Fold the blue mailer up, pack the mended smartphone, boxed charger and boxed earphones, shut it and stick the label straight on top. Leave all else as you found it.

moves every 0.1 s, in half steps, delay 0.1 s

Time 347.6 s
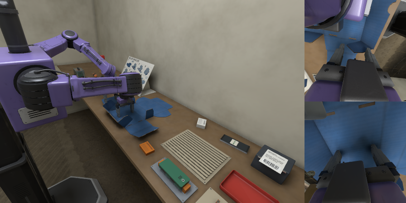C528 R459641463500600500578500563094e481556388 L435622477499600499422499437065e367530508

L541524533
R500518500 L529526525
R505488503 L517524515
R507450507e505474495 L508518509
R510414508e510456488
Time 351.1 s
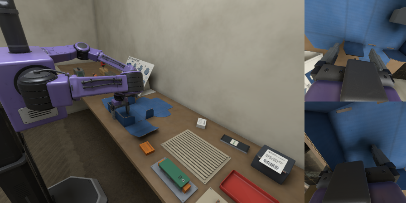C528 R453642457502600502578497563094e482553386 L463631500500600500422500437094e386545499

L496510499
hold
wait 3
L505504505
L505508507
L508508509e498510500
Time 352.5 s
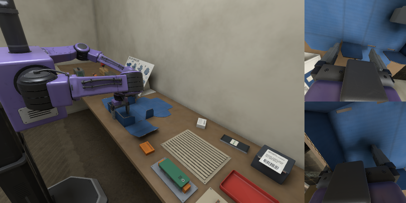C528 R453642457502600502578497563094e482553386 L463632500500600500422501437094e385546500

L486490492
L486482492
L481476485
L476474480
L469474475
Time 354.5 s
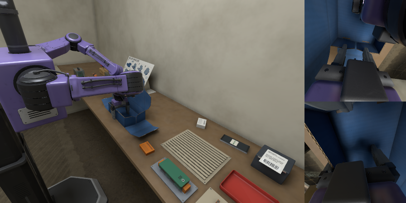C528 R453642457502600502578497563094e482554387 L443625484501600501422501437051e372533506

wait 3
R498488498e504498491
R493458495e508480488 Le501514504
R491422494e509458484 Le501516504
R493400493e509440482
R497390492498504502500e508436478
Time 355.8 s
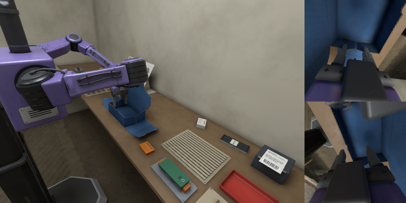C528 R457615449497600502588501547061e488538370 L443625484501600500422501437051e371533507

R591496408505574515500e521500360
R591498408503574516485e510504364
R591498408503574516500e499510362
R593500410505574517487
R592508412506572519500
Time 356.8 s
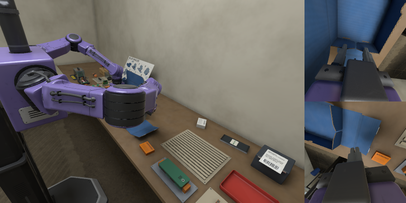C528 R493618413479595524582530452002e486545322 L443625484501600501422501437051e372533507

R569568457515546536500
R546570475513532528500
R520574496511518518500e504530511
R502572510510508512500e507534519
R494554513e507526517
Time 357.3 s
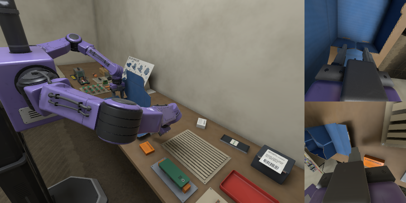C528 R506635405466584542553555435000e485553319 L443625484501600501422501437051e371533507

Re504512509
R501508504
hold
R502502502500500500500
hold
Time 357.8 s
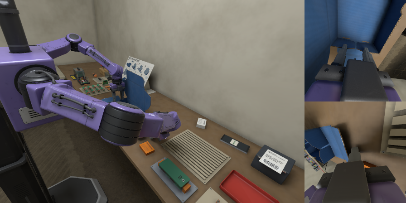C528 R505640406464582545551557436000e485554320 L443625484501600501422501437051e372533507

R501502504
R497502509
R493502516
R489502518
R487500521
R489490518
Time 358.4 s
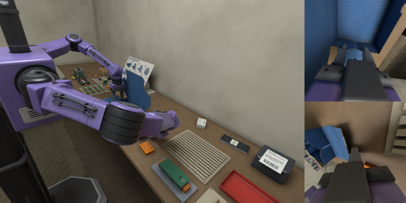C528 R503640408464582545552557436000e485554321 L443625484501600501422501437051e372533507

R491478518
R491470516
R491468516
R489464516
R487460521
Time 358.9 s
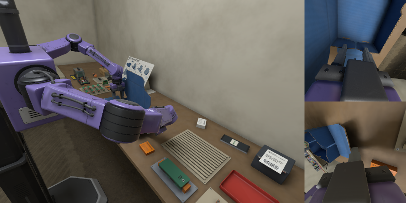C528 R501634411464582545551557436000e485553321 L443625484501600501422501437051e372533507

R483448528495500497500
R476440535491500494500
R469436542486500488500
R466440549481500487500
R461448554479500484500
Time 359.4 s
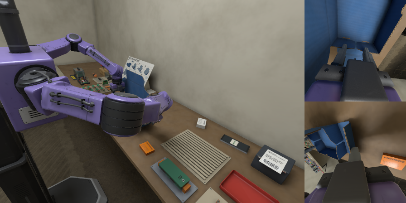C528 R496622417468586540554551433000e485548321 L443625484500600501422501437052e372533507

R459454556479500484500e516462556 L502518502
R456464561479500484500e517462570
R454472563479500484500e517466580
R453482565479500484500
R454490563481500485510
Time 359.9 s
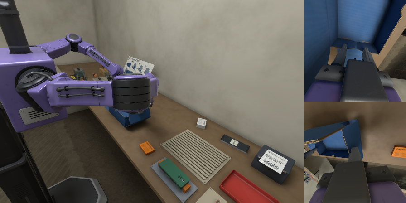C528 R486613429480595525559532426000e489540333 L444625484501600501422501437051e372534507

R459500556484500489507
R466510549486500490521
R476522535488500490500
R486536523488498490539
R492550514486498488500
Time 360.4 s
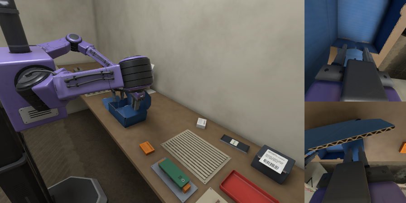C528 R478615440490599513562516423049e490533354 L444625484501600500422501437051e372533507

R496560511485500486527e496510558
R500562510492502477500e495508550 L499516504
R502556512501502469493e495504538 L499516504498500502503
R506546513510500466500 L499514504
R510540512516500465493
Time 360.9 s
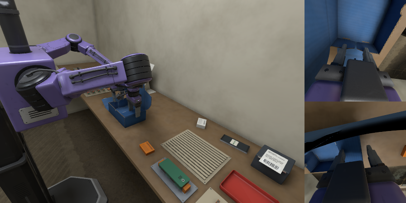C528 R477625441505600508562503422069e489534363 L444625484501600500422501437053e372533507

R512534510520500466500 L499514504
R514532508523500467492
R516528507523500469500e504510499 L499512504
R517526505525500469491 L499512504500500502503
R519522503525500469500
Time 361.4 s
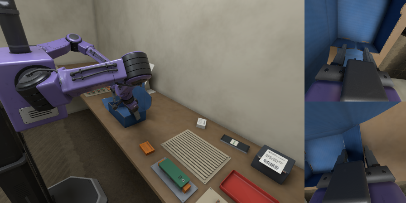C528 R480632443529593523563500422046e488533366 L443625484501600500422501437053e371533507

R518520501525500469491 L500510502
R516516499516500479500
R515512493508500488483
R515512491
R509512494
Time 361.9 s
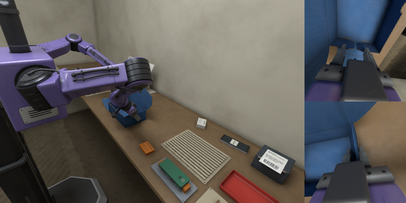C528 R482635443543583536563501422024e489538365 L443625484500600501422501437056e372533507

hold
R508508497
hold
R508506497498500500490
R506506497498500500479
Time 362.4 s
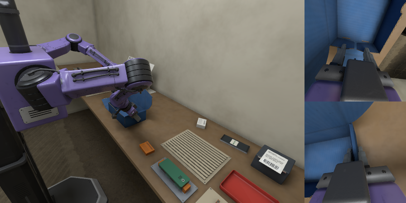C528 R483636442543583536563501422021e489538364 L443625484500600501422501437056e372533507

hold
hold
hold
R502502502500500500500 L502502502500500500500
hold
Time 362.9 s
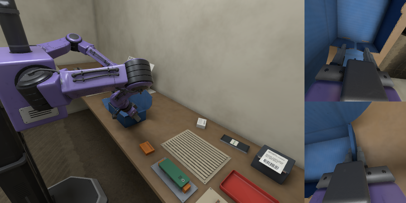C528 R483636442543583536563501422014e490538364 L443625484500600501422501437056e372533507

hold
hold
hold
hold
R502502502498500500500 L498506498498500500500
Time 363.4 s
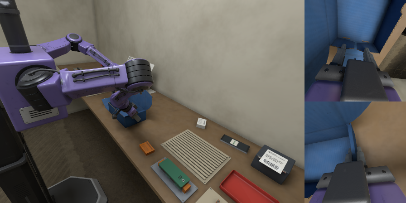C528 R483636442543583536563501422014e490538364 L444625484500600501422501437056e372533506

R502504502 L495510497
hold
R502504502498500500500
hold
hold
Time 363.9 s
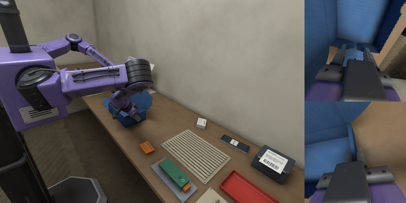C528 R483636442543583536563501422013e490538364 L443625484501600500422501437056e371533507

hold
R502506502498500500505
R501508504
R500516502
R500524502
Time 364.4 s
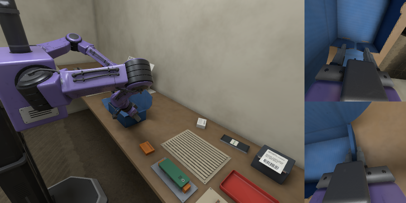C528 R483636442543583536563500423013e489538364 L443625484501600500422501437056e371533507

R500534502
R500540502
R500538502
hold
hold
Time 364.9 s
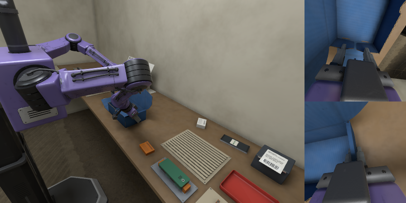C528 R483638442542584534563500422014e489539365 L443625483501600500422501437056e372533507

R503528504504500497505
hold
hold
R505528503
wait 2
R505518503503500495490 L501480504498498502500
R505512503 L497454505498494502494
R505510503 L488442510494478499500
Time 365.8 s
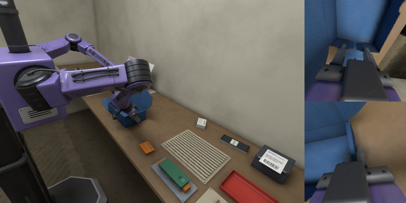C528 R483638442542584534563500422014e489539365 L443623483500600500422500437056e371533507

L477454516491458497486e453474512
L463476523486438499500e442484519
L458488528484426499492e438490519
L455494531482420499500e434490518
L455496531484420499491e430492517
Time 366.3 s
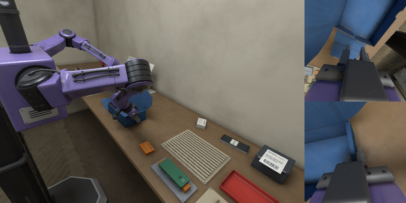C528 R483638442541584534563500423013e489539365 L436615487503600492451495413033e361527509

L454498529484420499500e430494515
L457498530482420499493e427498513
L457508542477424498500
L457522555473428499493
L457538575465434498500
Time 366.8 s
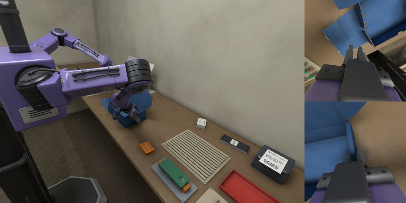C528 R483638442541584534563500423013e489539365 L426615494512598482508481402010e346526512

L459552587461438497497
L461560597456442494500
L462562594458444493495
L474564572464456492500e467564506
L487568543472470493500
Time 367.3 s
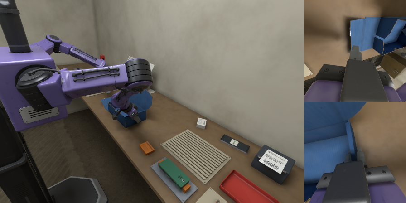C528 R483638442541585534563500423013e489538365 L417626513528589463547454425000e331537515

L502576512481486493500
L509574496487494494500
L511552492493498495500
L507526495
L504506499
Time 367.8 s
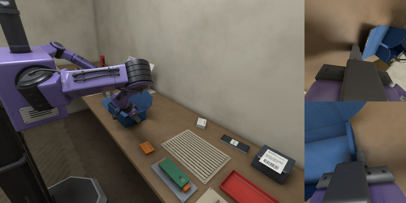C528 R483638442541585534563500423013e489539365 L417640515536582455552442437000e332548516

hold
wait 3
L500500500
L500498498
hold
hold
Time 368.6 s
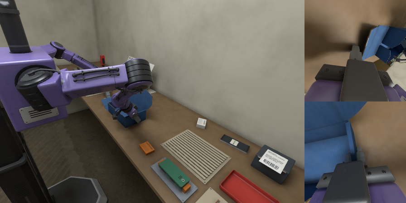C528 R483638442541585534563500423013e489539365 L417640515536582455552442437000e332548516

hold
L503500493
L506500487500498500500
L509498480
L509496480500496500500
L511488482
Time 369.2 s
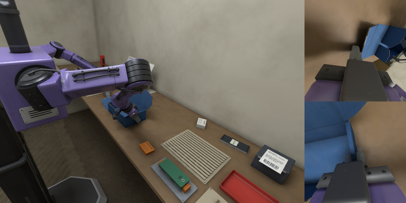C528 R483638442541585534563500423013e489539365 L418639513537582456552442437000e332547516

L512478486
L512470488
L514466487
L516464485
L519458482
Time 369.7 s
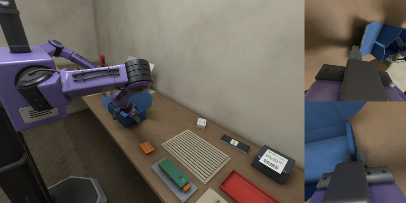C528 R483638442541585534563500423013e489539365 L420635509537582456553442438000e331545516

L522448476505500503500e502474498
L529440468510500508500e509462496
L536438461515500514500
L539440458519500517500
L544448453519500517500
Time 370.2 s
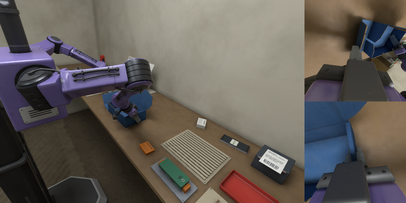C528 R483638442541585534563500423013e489539365 L424623504534585460555448435000e333538515

L546456449522500518500
L549466444520500519500
L551472442520500519500
L552482442519500515500e591450463
L551490442517500513510e587462462
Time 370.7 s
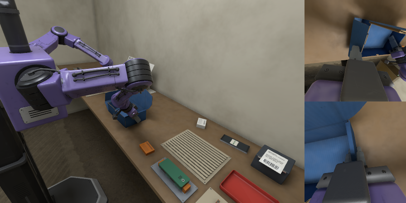C528 R483638442541584534563500423013e489539365 L434614493522594474561466428000e349522511

L546500449514500512508e579474463
L539506458512500512512e572480463
L528520473512500512500e563490468
L517534483514502512530
L510550490514500512500
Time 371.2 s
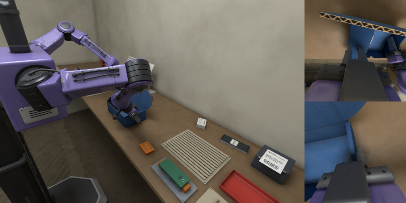C528 R483638442541584534563500423013e489539365 L443613482512598485564481425022e366516502

L509560494516500511526
L510560498523498504500
L512552500529500493494
L513544504533500482500e546472441
L511538506533500478489e546468431
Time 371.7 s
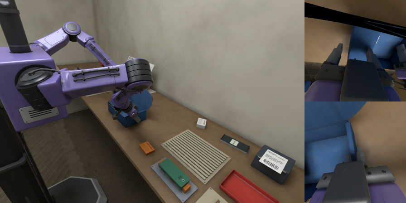C528 R483638442541585534563500422013e489538365 L445624480507600500565495424072e379516494

L512534510530498474500e551464413
L510530512529498470492e558462392
L507528515527500471500e557472388
L503526516525502471491e541492425
L503524518525502471500e522518486
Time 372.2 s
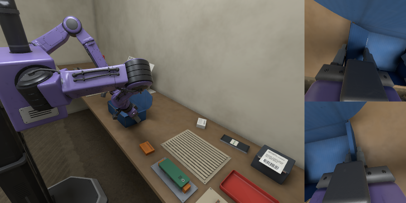C528 R483638442541584534563500422013e489539365 L447631482527594523565500424054e390508476

L505520517523500471491
L503514516516500477500
L497510517508500488484
L495510515503500495500
R504510501 L498510511
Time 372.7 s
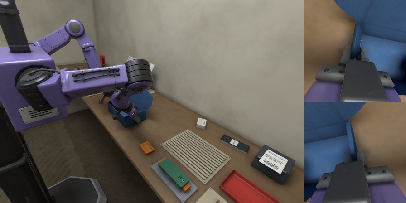C528 R483638442541585534563500423013e489539365 L447635485543583535564499423025e391513478

L499508508502498502497
hold
L499504508500498502490
L499504506500500502490
L503502504502500500492
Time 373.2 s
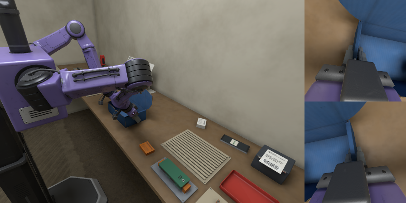C528 R483638442541585534563500423013e489539365 L446636486543583535564499424017e391513479

L503502504502500502492
L503502504502498500492
hold
hold
hold
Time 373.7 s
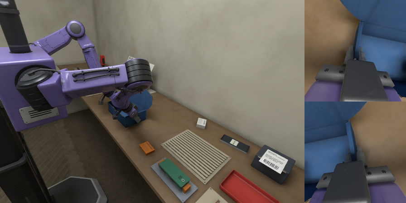C528 R483638442541584534563500422013e489539365 L446636486543583536565499424015e391514479

hold
L502504502500500502505
L502508502
L502514502
L502522502
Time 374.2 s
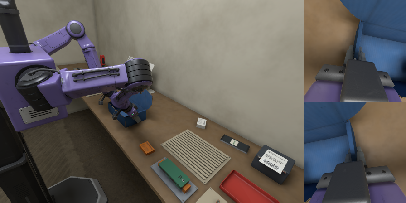C528 R483638442541584534563500422013e489539365 L446636486543583536565500424015e391514479

L502532502
L502538500
L502536502
L504534501502500498500
L504530501
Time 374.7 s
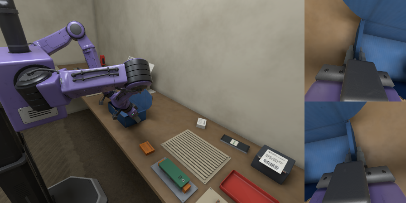C528 R483638442541584534563500422013e489539365 L446638486541584535565500424015e392515479

hold
hold
R505514507503498495511 L505520503503502495510
R508514511503496495523 L505514503505502495522
R510502508 L505498503
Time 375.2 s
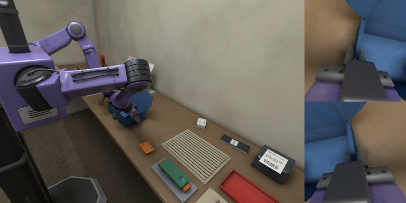C528 R483638442541584534563500423024e489539365 L446638486541585535565500424014e392515479

R509482504 L500480502503502495500
R496452491498498500500 L488448492500502500500e474446480
R475424476493500507510 L472420479495500505532e463416454
R461416466488500512500 L462414468490500512500e462404426
R461426466485500517500 L459426467487500517500e468418414
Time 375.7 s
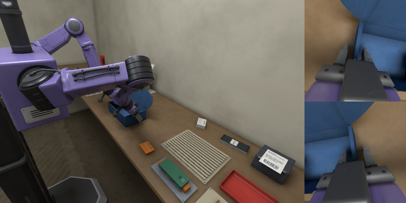C528 R483632442540585534565500424046e489534362 L445632485540585533564500424046e389508476

R468442471481500520514 L467442475484500521514e468436433
R473446474478500526500 L474444478480500524500e445456508
R470442471473500531500 L471442475475498529500
R465434466472500534505e488468468 L458434471469500532505
R469422455475500529500e489470449 L440424484473500529500
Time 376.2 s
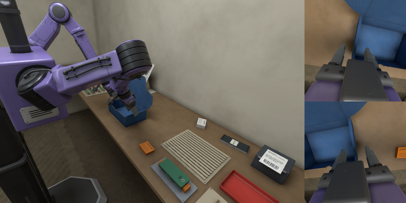C528 R475616434523595520565500424065e486521354 L437616479524595522565501424065e374494476

R481412442482500522504e487476429 L427414501478502522505
R494406432487500517500e483476416 L423408512485500517500
R497406427488500514505e480480412 L421406514488500514504
R497406427488500512500e477486417 L419406515488500514500
R495406430488500512505e476490421 L418406519488500514505
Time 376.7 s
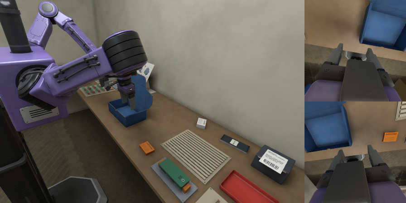C528 R472599422510599509565500424074e483517340 L423599479511599509565500424074e352493487

R495404430486500513500e472492426 L418406519488500514500e381512515
R495404430486500515505e471494432 L420404519488500514505e385532527
R497404427486500515500e471494438 L420404519488500514500e391554538
R497404429488500514505e472496444 L420404519488500514505e402566540
R496404432488500512500e477504451 L420406520488500514500e415568534
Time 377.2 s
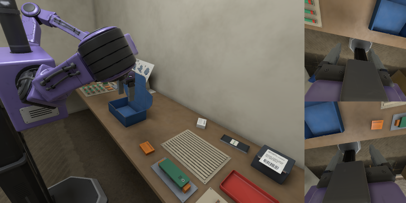C528 R471579407500600501565500424084e478516323 L405578483501600500565499424084e325497492

R496404432486500513505e486518458 L420406520488500514505e430566527
R495404430486500513500e494524467 L420406520488500514500e442560519
R498412433488500512500e495522474 L426412519490500514500e456552516
R500440453492498510500e497512484 L450438513e475532511
L475470507497500507500
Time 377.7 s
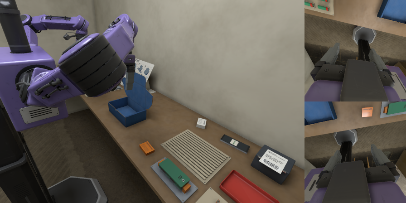C528 R470558392491599493565500424094e474520314 L388558487492599492565499424094e309511498

hold
hold
hold
hold
hold
